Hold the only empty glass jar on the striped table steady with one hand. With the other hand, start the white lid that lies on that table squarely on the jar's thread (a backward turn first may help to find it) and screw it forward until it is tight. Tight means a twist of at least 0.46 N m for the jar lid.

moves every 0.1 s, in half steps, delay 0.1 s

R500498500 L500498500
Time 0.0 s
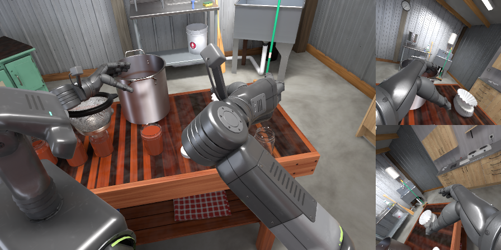C539 R523568367488534593599493515096t515488623i521606624m504606625r487607622l472604602e550603278 L441602447588537531519534408096t515512623i521394624m504394625r487393622l472396602e337632425

E510503
E534509
E568518
E601527
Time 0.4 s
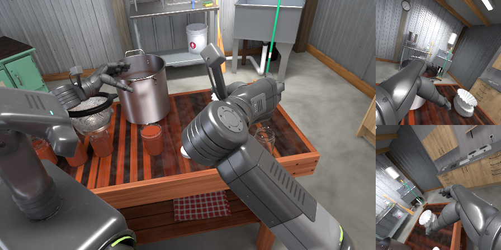C539 R523568367488534593599493515096t515488623i521606624m504606625r487607622l472604602e550603278 L441602447588537531519534408096t515512623i521394624m504394625r487393622l472396602e337632425

E622532
E626534
E612530
E581522
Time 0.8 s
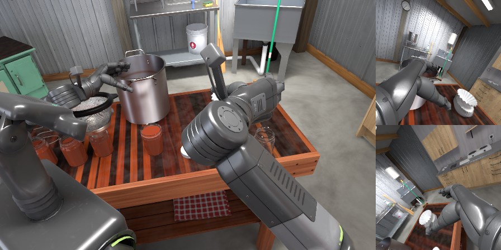C539 R523568367488534593599493515096t515488623i521606624m504606625r487607622l472604602e550603278 L441602447588536531519534408096t515512623i521394624m504394625r487393622l472396602e337632425

hold
hold
hold
hold
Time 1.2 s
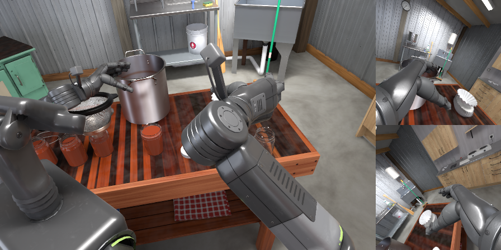C539 R523568367488534593599493515096t515488623i521606624m504606625r487607622l472604602e550603279 L441602447588536531519534408096t515512623i521394624m504394625r487393622l472396602e337632425

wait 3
R500496498 L500494500
R500482498e502492508 L500482498e515508503
R497464496e501478514 L499464496e525508503
R498450498e498462513 L500450498e531500502
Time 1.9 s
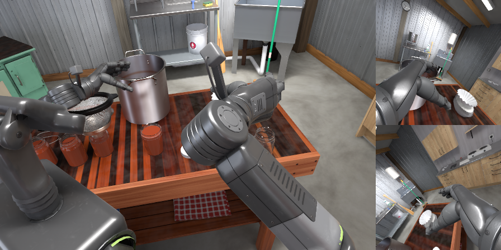C539 R523567367488534593599493515096t515488623i521606624m504606625r487607622l472604602e550602279 L441600447588537531519534408096t515512623i521394624m504394625r487393622l472396602e338632425

R500442500e498456513 L500442500e535492503
R502438500e496452513 L500438500e540490504
R502444500e498454509 L502444500e535486501
R500450502e497456505 L502450502e531484500
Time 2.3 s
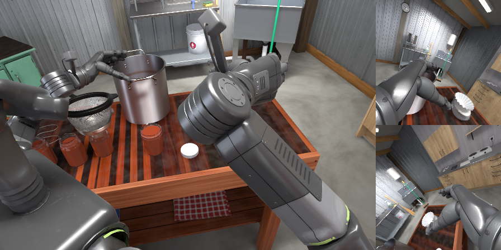C539 R523555367488534593599493515096t515488623i521606624m504606625r487607622l472604602e549594282 L440589447588536531518534408096t515512623i521394624m504394625r487393622l472396602e345631426

R500454502e498460502 L502454502e528486496
R500456502e499460504 L500454502e532490496
R502460502e500462502 L500460500e533494493
R502470502e500472500 L502472500e535504491
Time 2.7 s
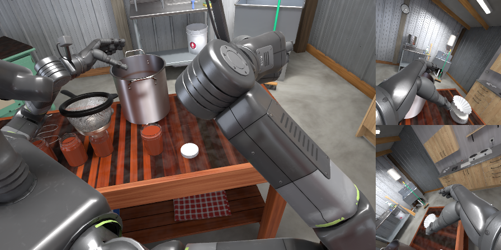C539 R523546367488534593599493515096t515488623i521606624m504606625r487607622l472604602e549585283 L441580447588537531519534408096t515512623i521394624m504394625r487393622l472396602e351628426

Le533518491
L500496500
hold
hold
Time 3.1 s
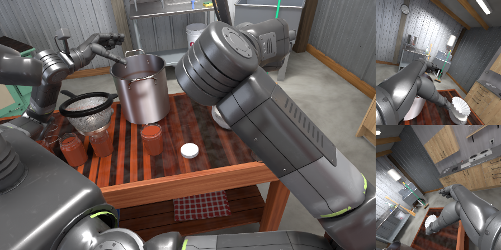C539 R523543368488534593599493515096t515488623i521606624m504606625r487607622l472604602e549581283 L441577447588537531518533408096t515512623i521394624m504394625r487393622l472396602e357630424

hold
hold
Le486486503
Le454462503
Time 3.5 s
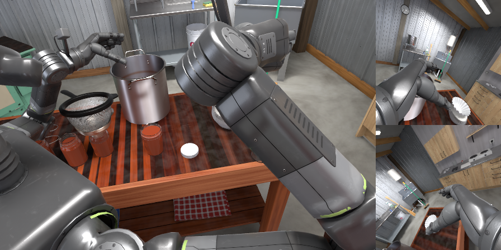C539 R523543367488534593599493515096t515488623i521606624m504606625r487607622l472604602e549581283 L441576447588537531519534408096t515512623i521394624m504394625r487393622l472396602e357630424

Le431438502
L498498498e428428498
Le436428494
Le441430491
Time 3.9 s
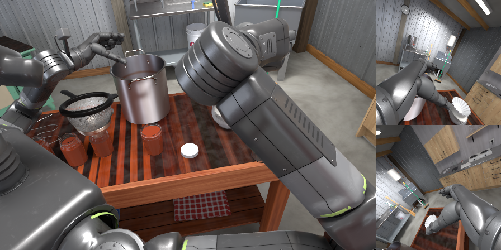C539 R523543367488534593599493515096t515488623i521606624m504606625r487607622l472604602e549582283 L441576447588537531519534408096t515512623i521394624m504394625r487393622l472396602e346620425

Le451432489
Le461442489
Le469448490
Le471452489
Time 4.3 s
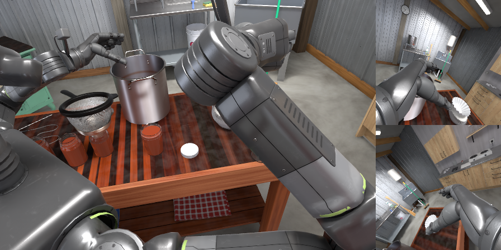C539 R523543367488534593599493515096t515488623i521606624m504606625r487607622l472604602e549581283 L441576447588536531519534408096t515512623i521394624m504394625r487393622l472396602e337607423

L500498500e473454489
Le480458490
Le482464491
Le486468493
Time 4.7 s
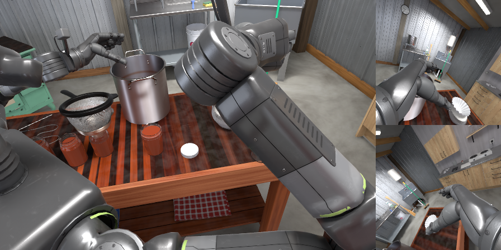C539 R523542367488534593599493515096t515488623i521606624m504606625r487607622l472604602e549581283 L441576447588536531519534408096t515512623i521394624m504394625r487393622l472396602e332598421

Re499498496 Le488470492
hold
hold
hold
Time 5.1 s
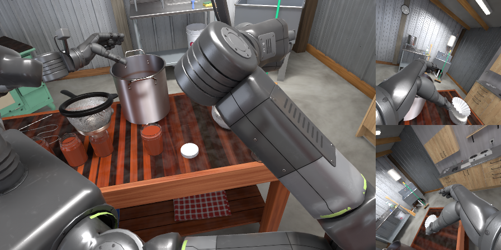C539 R523543367488534593599493515096t515488623i521606624m504606625r487607622l472604602e549581283 L441576447588536531519534408096t515512623i521394624m504394625r487393622l472396602e330592419

hold
L500500500
hold
L505500505498500500500
L513504514494498499500
L523508524488496500500
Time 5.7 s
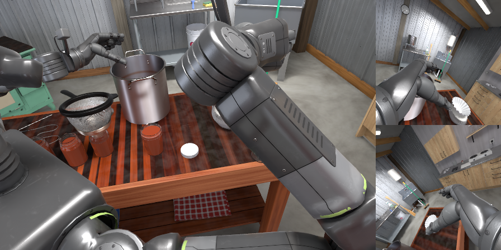C539 R523542367488534593599493515096t515488623i521606624m504606625r487607622l472604602e549581283 L441576448588537531519533408096t515512623i521394624m504394625r487393622l472396602e330592419

L533514532484494499500
L544520536480494500500e551496531
Re501502504 L553530540474492503500e562492533
L562534543472490504500e573490537
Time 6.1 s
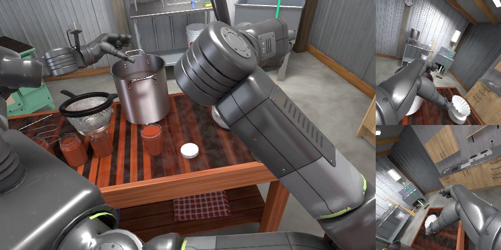C539 R523542367488534593599493515096t515488623i521606624m504606625r487607622l472604602e549581282 L447579453587540530522523405096t515512623i521394624m504394625r487393622l472396602e337592424

L572542543469490506500
L581548537467488509500
L587556529465486511500
Re500500500 L593562518466486513500e617494526
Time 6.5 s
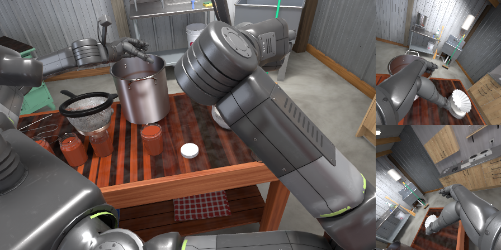C539 R523542367488534593599493515096t515488623i521606624m504606625r487607622l472604602e549581283 L461588462583549526527504404096t515512623i521394624m504394625r487393622l472396602e354591431

L595566508464486515500e624492516
Re500500498 L597568495467484517500e628490509
L592568482469482520500e632496498
Re500500498 L590566470472482522500e630492488
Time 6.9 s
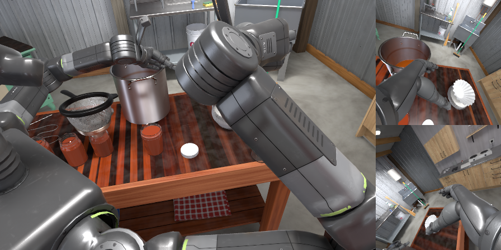C539 R523543368488534593599493515096t515488623i521606624m504606625r487607622l472604602e549581283 L477600464576561521536486408096t515512623i521394624m504394625r487393622l472396602e378590435

L584562459472484524500e628494479
Re501504504 L576558452476484523500e621494472
L566552444480484522500e615496463
L559550439482484524500e605498455
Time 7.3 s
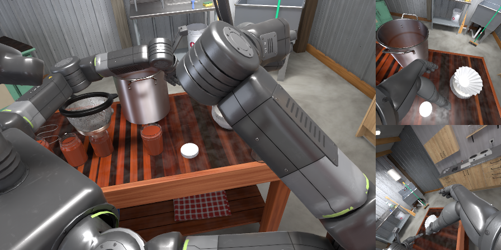C539 R524542367488534593599493515096t515488623i521606624m504606625r487607622l472604602e549581282 L497616456562577515551475418096t515512623i521394624m504394625r487393622l472396602e403589431

L551538439486486521500e593492453
L541538441487488519500e582498453
L533524442491490516500e573496455
Re500502500 L524524448493490516500e561500457
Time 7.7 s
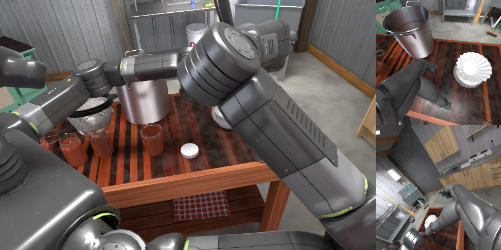C539 R524542367488534593599493515096t515488623i521606624m504606625r487607622l472604602e549581283 L507625444548587512562475426096t515512623i521394624m504394625r487393622l472396602e422588422

L520516455495492513500e553496459
L513514465496492511500
L509502474497496507500
L503502483498498502500
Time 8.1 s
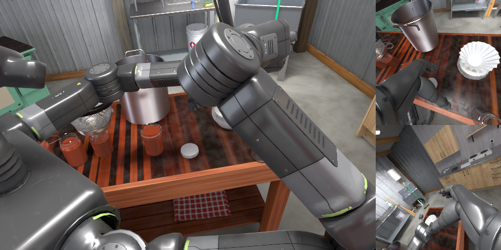C539 R524543367488534593599493515096t515488623i521606624m504606625r487607622l472604602e549582284 L511630435539591510569478430096t515512623i521394624m504394625r487393622l472396602e433588414

hold
hold
L496498501500500500500
hold
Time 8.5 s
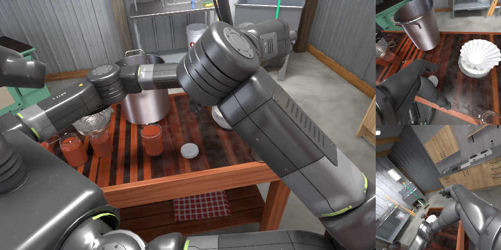C539 R524543367488534593599493515096t515488623i521606624m504606625r487607622l472604602e549582284 L512630433537592510570479432096t515512623i521394624m504394625r487393622l472396602e434588413

L498498498
R500508502500498498500r500496500l500497501 L491504498500498502500t500496501i500505501m500505500r500505500l500503502
R513526512501494496500t500510503i500495502m500497501 L478518500499494506500e498498502
R529550523501486494500t500501501i500499501m500498500r500499500l500499500 L466534503498488511500m500505500r500505500l500503502e495496503
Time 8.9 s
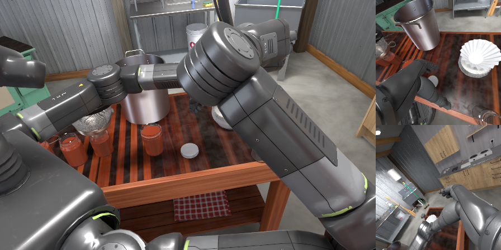C539 R524543368488534593598493516096t515488623i521606624m504606625r487606622l472604603e549582283 L512631432537592510570480432096t515511623i521396625m504395625r487394622l472396603e435588412

R545572532500480492500t500508502i500496501m500497500r500499500l500500501e497566423 L460540502496486511500t500495501i500502500m500500501e495506507
R554590536502478491500t500522503i500488503m500492500 L459544500496486513500t500499500i500501500m500501500
R556594538502476489500t500501501i500501500m500501500r500499500 L458542502496486513500
R555596540502476489500t500493499i500505499m500501500 L458546502497484515500t500501500i500499500
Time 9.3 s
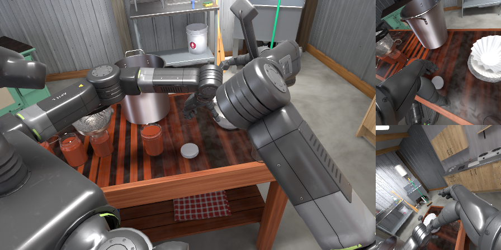C539 R532557373478535591595488527087t515498626i521597627m504602626r488603622l472602603e549594271 L505638433529595511577484439091t515506625i521401625m504398626r488399622l472399604e433590414

R557596542502476489500t500486497 L456544503496484513500
R557598542502476489500 L458544502496486513500
R557598542502476489500m500499500 L458544504496486513500
R557598542502478489500 L462546502496486513500
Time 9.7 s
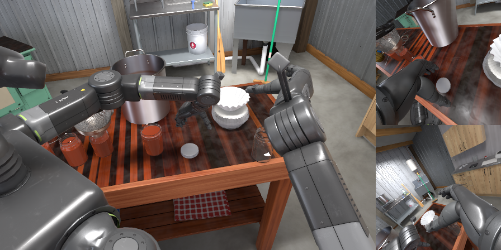C539 R542574380467535588589482541095t515493624i521602626m504603626r488603622l472601604e545601259 L498647433520597512584490446092t515507624i521399625m504400625r488399622l472399604e432595415

R555598540502480491500 L470548502498486513500
R552600537503482493500 L478550500498488511500
R549604531504488497500 L487550498498490509500
R544606526503494504500 L494546499499494506500
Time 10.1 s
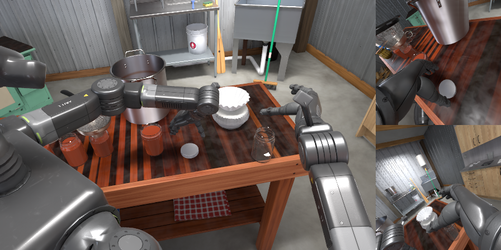C539 R554597389455537581580476555096t515491624i521602625m504602626r488603622l472601604e545606261 L491658434509599512589497455092t515507625i521399625m504400625r488399622l472399604e432601415

R539612521502500510500 L496538499499496504500
R532612516503506514500 L498524500500498502500
R529616511504514518500 L498512498500498500500
R524618506502518522500
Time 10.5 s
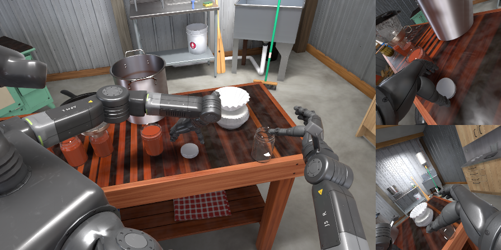C539 R563619393452532582580479556096t515491624i521602625m504602626r488603622l472601604e545616266 L490666434505599511591500459092t515507625i521399625m504400625r488399622l472399604e434606412

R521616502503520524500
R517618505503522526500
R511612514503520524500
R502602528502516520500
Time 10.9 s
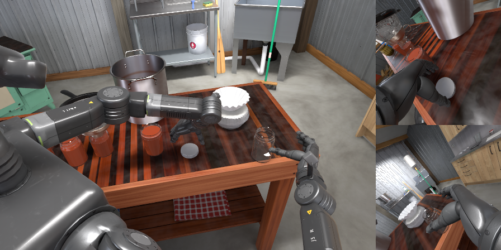C539 R568642395459523588589492544096t515491624i521602625m504602626r488603622l472601604e541629268 L490667434505599511591500459092t515507625i521399625m504400625r488399622l472399604e434607412

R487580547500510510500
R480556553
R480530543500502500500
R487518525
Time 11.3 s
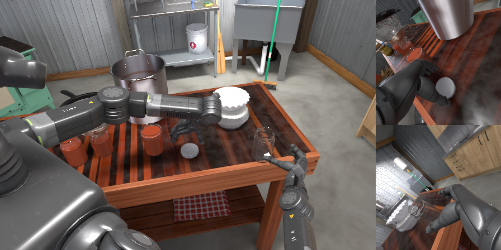C539 R568659403464519591593500537096t515491624i521602625m504602626r488603622l472601604e536640278 L490667434505599511591500459092t515507625i521399625m504400625r488399622l472399604e434607412

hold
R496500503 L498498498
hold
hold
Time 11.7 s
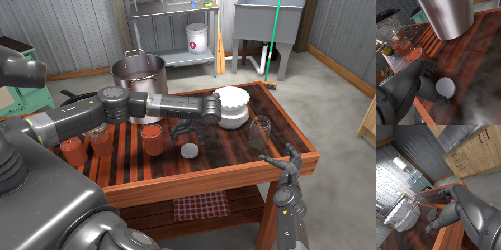C539 R566662406464518591593500537096t515491624i521602625m504602626r488603622l472601604e535642281 L490667434505599511591500459092t515507625i521399625m504400625r488399622l472399604e435607412

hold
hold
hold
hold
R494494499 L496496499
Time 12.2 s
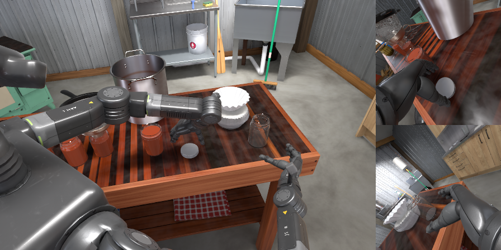C539 R567662406464519591593500537096t515491624i521602625m504602626r488603622l472601604e535642281 L490667434505599511591500459092t515507625i521399625m504400625r488399622l472399604e435607412

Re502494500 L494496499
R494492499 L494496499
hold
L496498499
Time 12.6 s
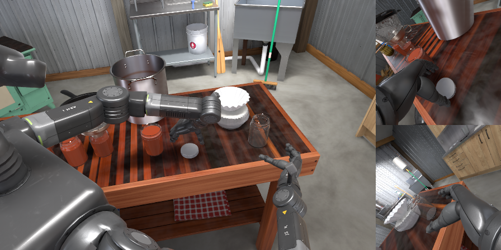C539 R566662406464519591593500537096t515491624i521602625m504602626r488603622l472601604e536641281 L490666434505599511591500459092t515507625i521399625m504400625r488399622l472399604e434606412

hold
hold
R494496520500502500500e504494522 L498514498
R492496542500504500500e513482542 L498532498
R492496571502508500500e514478571 L498546498
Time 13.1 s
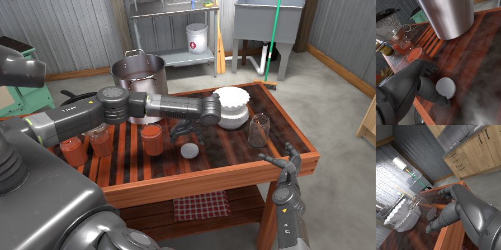C539 R566662408465518592593500536096t515491624i521602625m504602626r488603622l472601604e537640282 L490668434505599511591500459092t515507625i521399625m504400625r488399622l472399604e434607412

R493500587502510500500e512476589 L496550501
R487500590502510502500e503482595 L498538500500500500500
R486502582 L498528498
R481504569500504500500 L497512496
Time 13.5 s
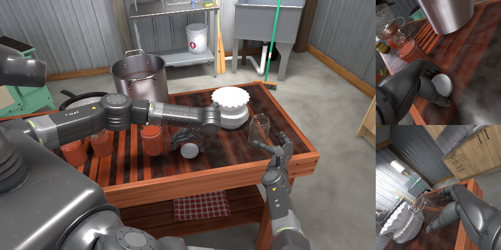C539 R565662425470517594595500530096t515491624i521602625m504602626r488603622l472601604e539636298 L490677434505599511591500459092t515507625i521399625m504400625r488399622l472399604e435612410

R481506559
R478506555 L496500499
R480508553
R484506542
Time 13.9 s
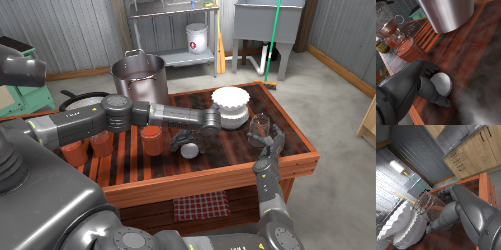C539 R562664437471517594596500530096t515491624i521602625m504602626r488603622l472601604e534637311 L490679434505599511591500459092t515507625i521399625m504400625r488399622l472399604e436613409

R487504529
R493498516 L498496498
R493498507
hold
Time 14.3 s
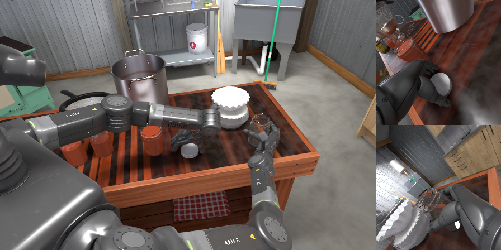C539 R560665443471517594596500529096t515491624i521602625m504602626r488603622l472601604e530639318 L490679434505599511591500459092t515507625i521399625m504400625r488399622l472399604e436613409

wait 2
Rt500506500i500494500m500495500r500495500l500499501 Lt500495500i500506500m500506500r500506500l500504502
Rt500512500i500489500m500490500r500489500l500494503 Lt500489500i500511500m500511500r500511500l501509504
Rt500512500i500489500m500489500r500488500l500493504 Lt500489500i500512500m500512500r500512500l501510504
Rt500511500i500490500m500489500r500488500l501490504 Lt500490500i500511500m500512500r500512500l501510503
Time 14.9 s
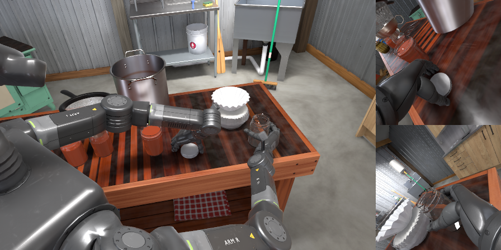C539 R560665443471517594596500529084t515497625i521596626m504597626r488598622l472600605e530639318 L490679434505599511591500459081t515502625i521406626m504405625r488405622l472403606e436613409

Rt500512500i500489500m500488500r500488500l500489503 Lt499490500i500511500m500511500r500511500l500508501
Rt500502500i500501500m500500499r500501500l500494502 Lt499502500i500505500m500499500r500505500l500507501
Rt501521499i500495500m500498499r500499500 Lt500491500m500501500r500502500l500503500
Rt502540495i500486500m500495499r500497500 Lt502471497i500511499m500506499
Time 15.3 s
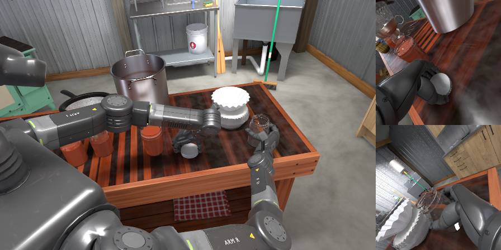C539 R560665443471517594596500529071t515502624i521587626m504588626r487588622l472587609e530639318 L490679434505599511591500459067t515497625i521416625m504414626r488418622l473415609e436613409

Rt503551488i499476498m500488499r500494500l501498501 Lt504453491i499520498m500512498
Ri499475498m500487499r500493500l501497501 Lt504453489i499524497m500514498r500507499
R495490495i499473497m500484498 L498488498t503453488i499527496m501518497l500501500
R488480490t501547488r501492500l501498500 L498470498i499528495l500503500
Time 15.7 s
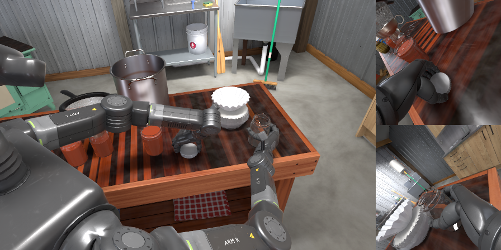C539 R560665443471517594596500529067t517507624i521589625m504590625r487590622l472589609e530639318 L490679434505599511591500459063t516492625i521414625m504412625r487417622l473416609e436613409

R473470479500496500500e535466473 L504444497500504500500m501518497r501507499
R453466460500488500500m501485498e544460453 L511416496500512500500t501453487
R437476441500480498500t500548487l501497501e543464438 L521396492500520500500
R427486431500476500500e533478430 L526388489500524500500t501454488i499526496m501516497
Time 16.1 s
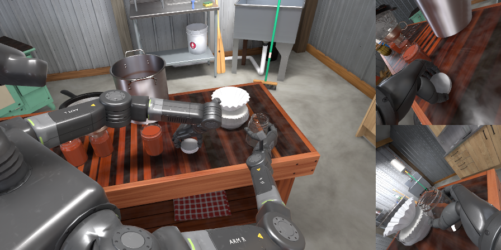C539 R555661439468517593595500532067t517507625i520589625m503589625r487590622l472588609e536633313 L491669434505599511590500456063t517492625i521415625m504413626r487419621l473419609e435608411

R423496432502474500500 L530390488500528500500t501456488i499525496
R426504437500476500500 L536394487500532500500t500457489r501506500
R441510451500480500500 L538414486500536500500t500459491i499523497m501515498
R459514467 L542436486500540500500t500460491
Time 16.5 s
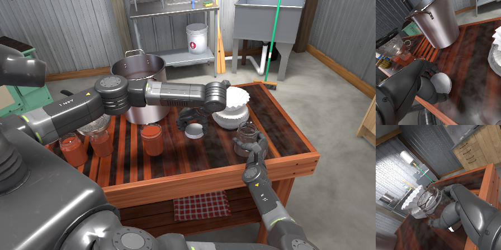C539 R543661427456517588589500545067t516507624i520588625m504589625r487590622l472588609e541631299 L497650432507599510582500443063t517492625i521415625m504413625r487419621l473419609e437596411

R474518483502494500500 L542460487500540500500t500462492i499522497m501514498
R486512493 L542478486500540500500t499462492i499521497
R491510496500498500500 L542486487500540498500t499463493e508486488
R495504497 L542490486500540498500e510486488
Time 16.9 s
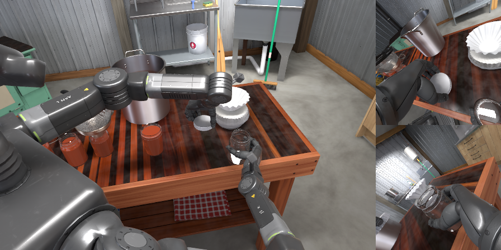C539 R535665421449516585586500551067t516507624i520588625m504589625r487590622l472588609e539635294 L507639429509599507561500421063t516493625i521415625m504413626r487419622l473419609e439590408

R495504497 L540490486500540498500e510488490
L540492486500540500500e506494491
Rt500548487i500474497l501498501 L540494488502540500500t500461492e506494491
L540496488500540498500t501456489i499524496m500515497
